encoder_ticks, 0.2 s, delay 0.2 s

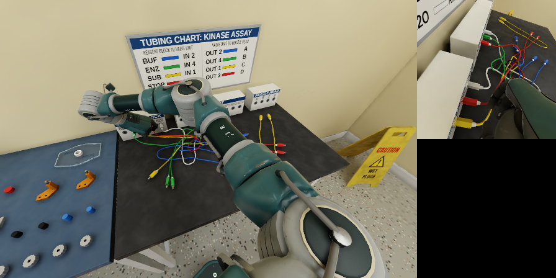R joints 92 17 -102 60 -107 107 -10, 663 -162 70, 33 -9 -94, -52 -85 -10, 9, tips 13 32 105, 17 67 107, 6 45 63, -10 42 56, -22 41 51. Torso joints 657. Base. Head -41 46. Camera 116 -54 529, 52 -45 -72, -65 -76 0
3091,2242,883,2733,831,3261,1932,9,13,32,105,17,67,107,6,45,63,-10,42,56,-22,41,51,657,0,0,2048,1587,2572

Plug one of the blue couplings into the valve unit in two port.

3114,2351,884,2810,1028,3377,2292,9,17,30,106,17,65,107,6,44,73,-10,41,64,-21,39,57,657,0,0,2048,1587,2572
